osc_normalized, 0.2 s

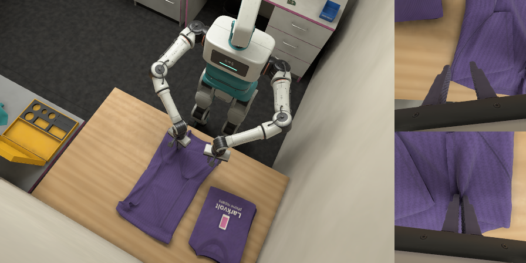R 521 -70 817, 0 0 -100, -23 -97 0, 6. L 541 153 910, 0 0 -100, 20 -98 0, 41. Base. Camera 1095 210 2456, -39 -13 -91, -47 88 8

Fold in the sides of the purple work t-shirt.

[-0.001, 0.004, 0.001, 0.004, -0.004, 0.000, 0.93, 0.000, 0.000, 0.000, 0.000, 0.000, 0.000, 0.35, 0.000, 0.000, 0.000]
